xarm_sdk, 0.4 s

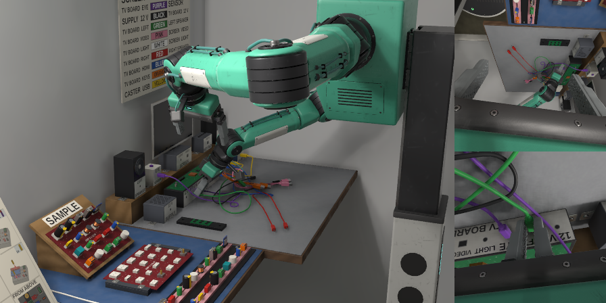R 600 -188 44, 51 2 -86, 0 100 3, 11. L 377 308 389, 3 -51 -86, 99 -11 9, 110. Base. Camera -226 1705 803, 34 -89 -29, -93 -36 1
right.set_servo_cartesian([600.1, -187.9, 44.3, 178.2, 30.8, 179.0])
right.set_gripper_position(82)
left.set_servo_cartesian([376.6, 307.8, 389.3, 173.9, 30.2, 80.8])
left.set_gripper_position(850)
base.move(0.0, 0.0, 0.0)

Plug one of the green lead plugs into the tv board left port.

right.set_servo_cartesian([609.8, -188.2, 42.8, 178.1, 30.6, 178.9])
right.set_gripper_position(0)
left.set_servo_cartesian([376.6, 307.7, 389.2, 173.9, 30.1, 80.9])
base.move(-0.2, 0.0, 0.0)
